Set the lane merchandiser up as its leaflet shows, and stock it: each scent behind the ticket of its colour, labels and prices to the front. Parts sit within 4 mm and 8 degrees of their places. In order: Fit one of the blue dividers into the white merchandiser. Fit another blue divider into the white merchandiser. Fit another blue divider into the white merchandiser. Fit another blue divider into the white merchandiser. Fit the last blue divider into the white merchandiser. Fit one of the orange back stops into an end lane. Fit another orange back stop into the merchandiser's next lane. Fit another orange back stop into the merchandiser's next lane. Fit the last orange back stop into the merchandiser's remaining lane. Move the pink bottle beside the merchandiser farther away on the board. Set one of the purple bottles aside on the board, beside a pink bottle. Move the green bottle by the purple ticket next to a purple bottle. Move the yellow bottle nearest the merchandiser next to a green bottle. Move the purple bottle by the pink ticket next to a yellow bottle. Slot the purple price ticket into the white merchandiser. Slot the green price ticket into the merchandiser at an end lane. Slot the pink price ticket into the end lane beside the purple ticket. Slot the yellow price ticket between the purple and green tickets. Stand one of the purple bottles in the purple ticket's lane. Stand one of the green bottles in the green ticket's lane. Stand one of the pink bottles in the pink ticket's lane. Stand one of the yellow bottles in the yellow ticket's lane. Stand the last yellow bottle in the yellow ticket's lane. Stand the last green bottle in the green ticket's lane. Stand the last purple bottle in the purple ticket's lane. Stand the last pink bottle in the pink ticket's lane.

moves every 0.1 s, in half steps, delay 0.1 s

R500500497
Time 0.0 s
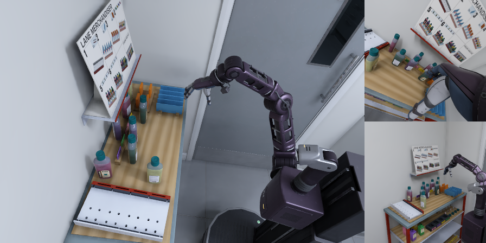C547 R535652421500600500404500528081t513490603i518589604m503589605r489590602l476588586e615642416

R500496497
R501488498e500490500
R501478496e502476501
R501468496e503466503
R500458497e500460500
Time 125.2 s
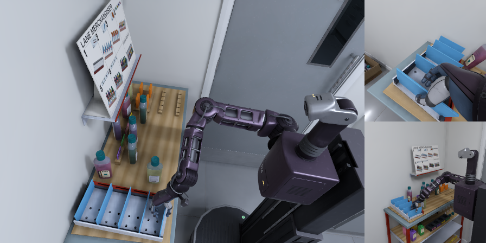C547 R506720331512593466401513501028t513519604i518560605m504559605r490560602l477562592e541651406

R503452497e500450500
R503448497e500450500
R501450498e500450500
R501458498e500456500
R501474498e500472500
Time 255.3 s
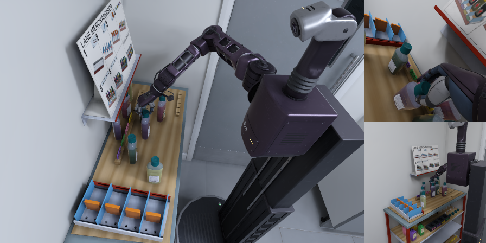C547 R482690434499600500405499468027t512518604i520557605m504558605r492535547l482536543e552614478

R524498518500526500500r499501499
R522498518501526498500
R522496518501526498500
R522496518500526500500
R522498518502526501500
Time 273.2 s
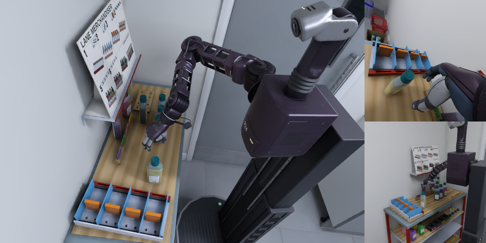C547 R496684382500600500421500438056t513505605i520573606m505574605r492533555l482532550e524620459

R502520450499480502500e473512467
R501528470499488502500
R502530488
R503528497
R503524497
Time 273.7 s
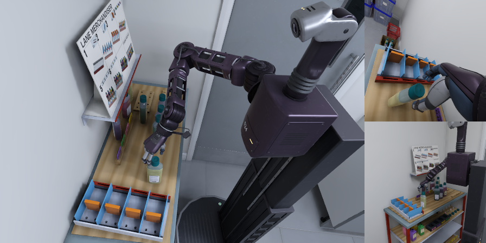C547 R495690374499600500430499429056t513505605i520573606m505574605r492533555l482532550e520624453

R503520497
R501514498
R501508498
R501502498
hold
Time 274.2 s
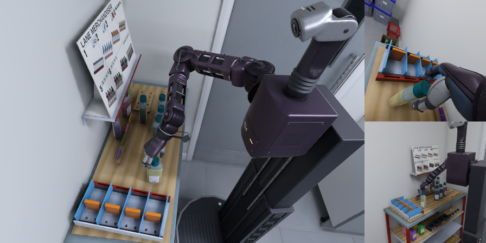C547 R495695373499600500429499429056t513505605i520573606m505574605r492533555l482532550e521627453

hold
Rt500504500i500496500m500495501
hold
Rm500495500
Rt500503500i500496500m500495500
Rt500503500i500496500m500494500
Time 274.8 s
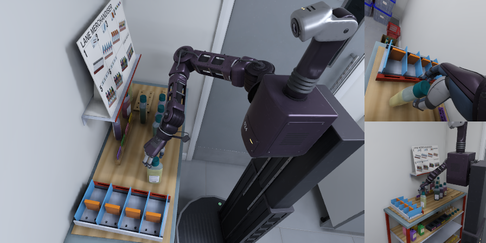C547 R495694373499600500429499429047t513509605i520569606m505568605r492533555l482532550e521627453

Rt500504500i500495500m500495500
Rt500504500i500495500m500494500
Rt500504500i500495500m500494500
Rt500504500i500494500m500494500
Rt500504500i500494500m500494500
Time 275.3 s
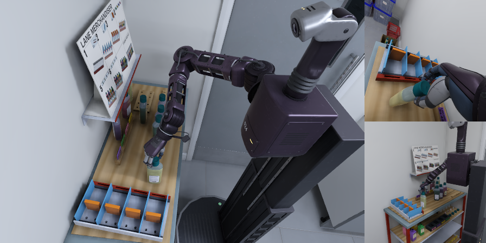C547 R495694374499600500429499429033t513514605i520561606m505559606r492533555l482532550e521627453

Rt500505500i500494500m500494500
Rt500501500i500494500m500499500
Rt500504499i500498499m500497499
Rt501511498i499496499m500495498r500501499l500501499
Rt501517496i499494498m500492497r500500497l501500498
Rt501517496i499492498
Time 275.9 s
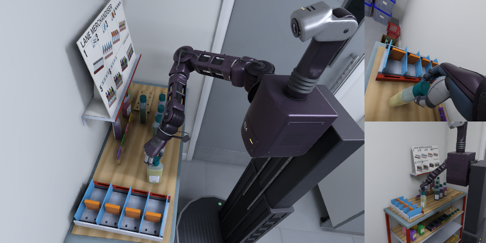C547 R495694374499600500429499429029t513516605i520558606m506557606r492534554l482533549e521627453

Rt501517497i499491498m499491497r500500498l501500498
Rr500500498l500500498
R503496497r500500498
R503492497r500500498l500500498
R503490497
R502484501t501517496r500500498l500501498
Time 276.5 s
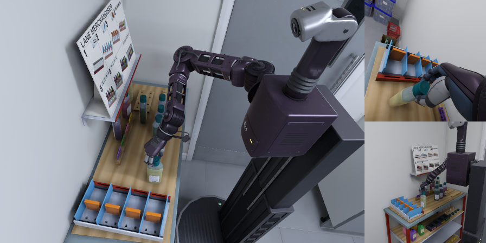C547 R496694373499600500429499429028t513516605i520557606m505556606r492534551l482533545e521626453

R502480507
R502480520500502500500
R500488534500504500500r500501498l500501499
R499494548500504500500
R499498561501506498500
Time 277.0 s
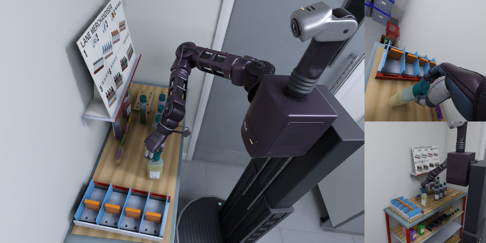C547 R495690379499600500428499430028t513517605i520557606m505556606r492534548l482534544e525623459

R499498570501506498500
R499498570500506500500
R501498568500506500500e548478540
R499500570500506500500e547476537
R498498568500506500500
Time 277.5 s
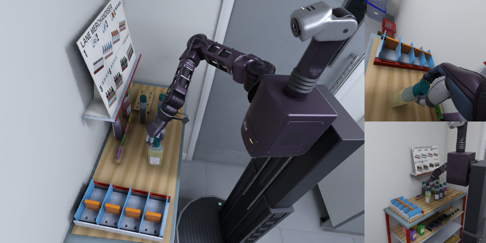C547 R495690398500600500425500434027t513517605i520557606m505556606r492534548l482535543e538618470

R499498564500506500500
R499498554500506500500
R501498545
R500502534503502500500
R499508520
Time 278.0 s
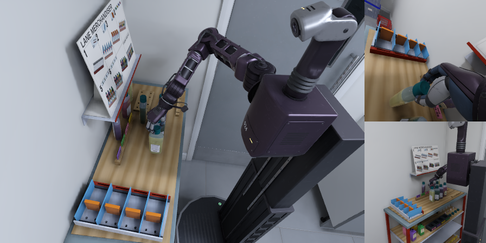C547 R494690414500600499422499438027t513517605i520557606m505556606r492534548l482535543e547615476

R500512510500502500500
R500514503
R501512498
R501508496
R501504496
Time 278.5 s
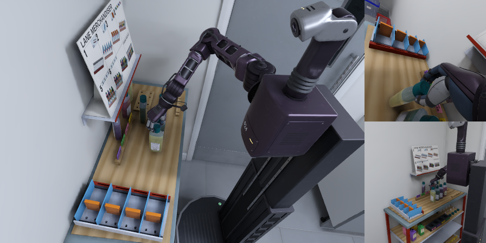C547 R494694416500600500421500438027t513517605i520557606m505556606r492534548l482535543e547616476

hold
Ri498490497r500501499
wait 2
R501500498t500508499i499495499m500496499
Rt500501500i501500500m500500501r500499500
Rt500498500i500503500m500502500
Rt500496500i500504500m500504500
Rt500491500i500512500m500513499r500500502l500500501
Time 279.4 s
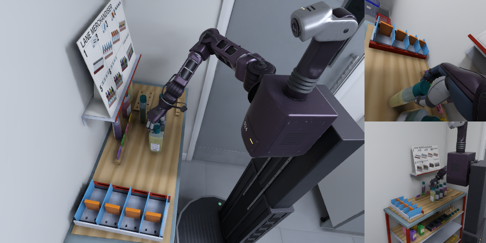C547 R494694416500600500421499438032t512514605i520560606m505559606r492534547l482535543e547616476

Rt500487499i500515499m500519498r500499503l501498502
Rt500492500i500512500m501514499r500499506l500499504
Rt500497500i500505500m501506500l500499503
Ri500501500m501500500
Rr500501503l500500503
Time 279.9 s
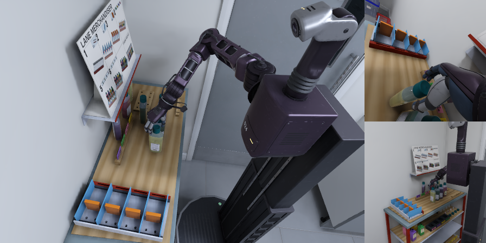C547 R494695416500600500421499438057t512504605i520574606m506575605r492533553l482533547e547616476

Rm500499500
hold
Rl500500501
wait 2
R501494498
R501484498
R501472498
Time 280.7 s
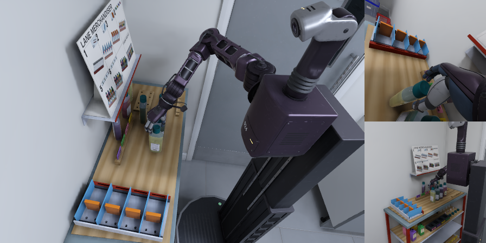C547 R494693416500600500421499438057t512505605i520574605m506574605r492534555l482533550e548616476

R500460497502500501500
R497452497503496505500
R493450502508494509500
R486466504513490516500
R481486505516486521500
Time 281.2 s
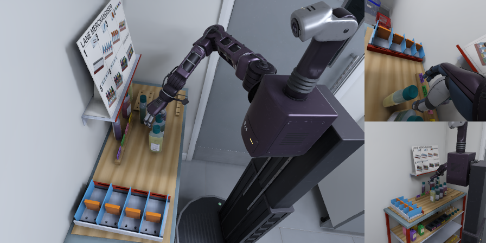C547 R492682417492600505424497435057t512505605i520574605m506574605r492534555l482533550e551612478

R478496505516484524500
R476498506516484524500
R476498506518484525500
R476498506518484525500
R478498508518484525500
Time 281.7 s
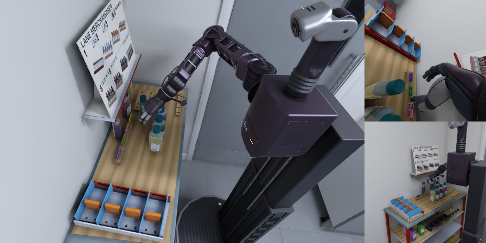C547 R485681419469593517436493424057t512505605i520574605m506574605r492534555l482533550e550613477

R478498508518484525500
R479498506516484524500
R478498505518484525500
R476498506518484525500
R477498509516486524500e497502497
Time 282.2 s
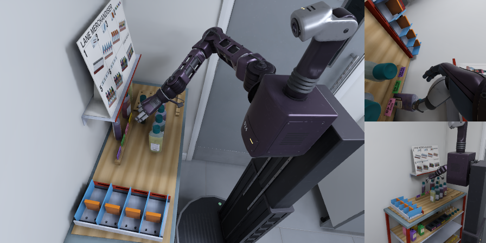C547 R478680422445580525450493414057t512505605i520574605m506574605r492534555l482533550e550615477

R477498509518486525500
R478498508518484525500
R475500508518484525500
R470502511518486522500
R452512514515488520500
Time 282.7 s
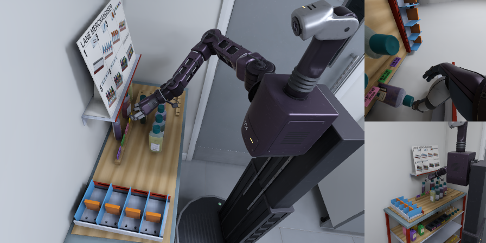C547 R470680425426561528463498407057t512505605i520574605m506574605r492534555l482533550e549617476

R435524519510490513500
R432532522505494507500
R438532521
R450528516
R463524511
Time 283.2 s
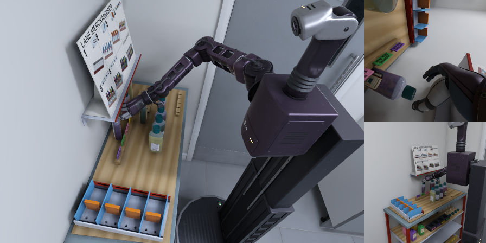C547 R453688431421555526468500405057t512505605i520574605m506574605r492534555l482533550e542625471

R475522505
R482518503
R483518504e490520490
R485518503
R487514503
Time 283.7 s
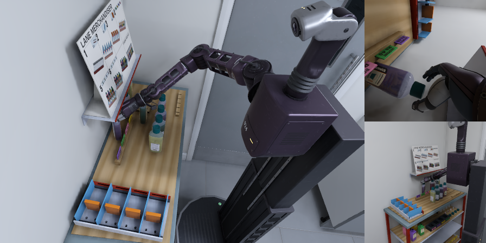C547 R447693433420555526468500405057t512505605i520574605m506574605r492534555l482533550e539632467

R492510501
hold
hold
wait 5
Rt500503500i500495500m500495500
R503498497
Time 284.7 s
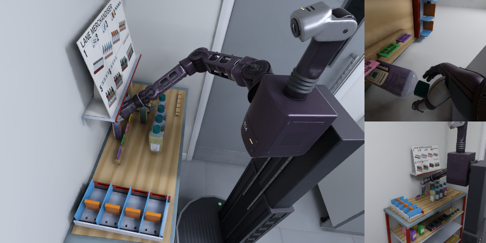C547 R446695433421555527468500405056t512505605i520574605m506574605r492534555l482533550e539634466

Rt500503500i500495500m500495500
Rt500503500i500495500m500495500
Rt500503500i500495500m500495500
Rt500503500i500495500m500495500
Rt500504500i500495500m500495500
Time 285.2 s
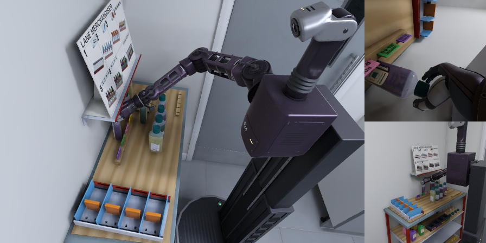C547 R446695433421555527468500405044t512509605i520565605m505566605r492534555l482533550e539634466

Rt500504500i500495500m500495500
Rt500504500i500495500m500495500
Rt500505500i500495500m500495500
Rt500505500i500495500m500495500
Rt500505500i500499500m500495500
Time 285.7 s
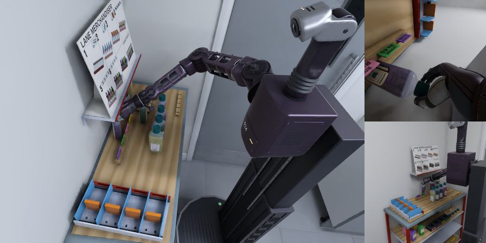C547 R446695433421555527468500405032t512514605i520559606m505558605r492534555l482533550e539634466

Rt500504499i499498499m500498499
Rt501510498i499495499m500496498r500500499l500500499
Rt501516496i499492498m500494497r500500497l501500498
Rt501516496i499492498m499493497
Rt501516497i499491498m499492498l501500498
R503496497r500500498l500500498
R500494497r499500498l500500498
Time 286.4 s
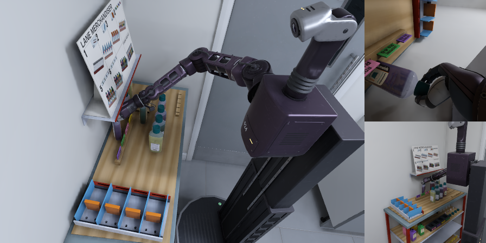C547 R446695433421555526468500405028t513516604i520558605m505557605r492534552l483533547e539634466

R498490499m500492497r499500498l500500498
R497486497
R498484496r500500498l500500498
R498486496
R498488496
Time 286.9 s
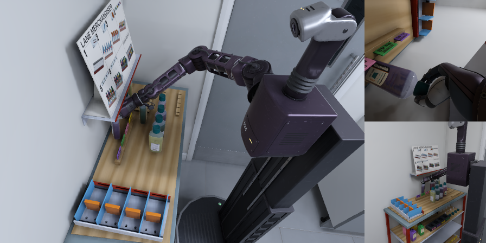C547 R445693433421555526468500405028t513516605i520557605m505557605r492534549l482533544e538632467

Rt500517496m500493497r500501498l500501499
hold
hold
R502496494
R500496487
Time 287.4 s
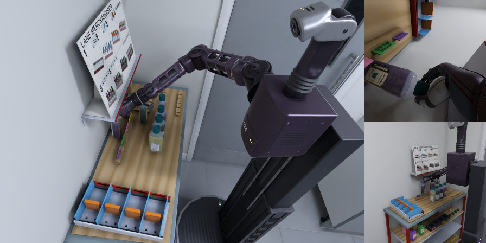C547 R445692433421555527468500405028t513516605i520557605m506557605r492535548l482534543e537631467

R498496477
R497496469
R495496459501500498500
R493496452500500497500
R493496442
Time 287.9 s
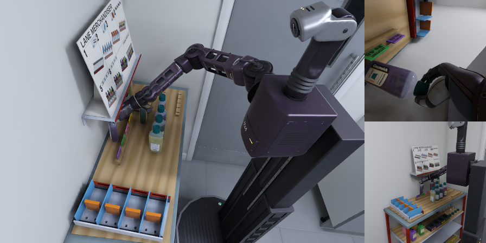C547 R443692424421555526468500405028t513516605i520557605m506557605r492535548l482534543e531628463

R494496438
R494496432501500498500
R496498429
R496496429
R496496432e465492461
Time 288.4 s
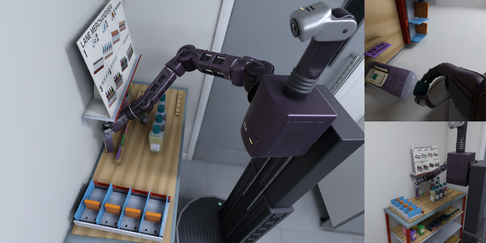C547 R441692407422556527468501405028t513516604i520557605m506557605r492535548l482534543e522627454

R498496431
R499496432500500497500
R499498432
R498498431
R502498432500498500500
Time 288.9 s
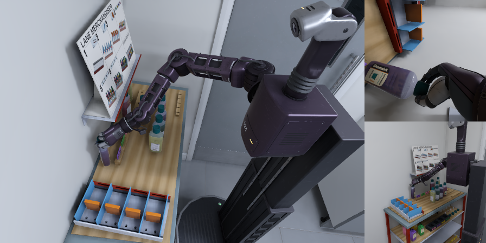C547 R439692389422557526468501405028t513516604i520557605m506557605r492535548l482534543e514626442

R510496435500496500500
R531496447501494498500e487494479
R552498460501492498500e495492496
R565498478501490498500
R569500489500488497500
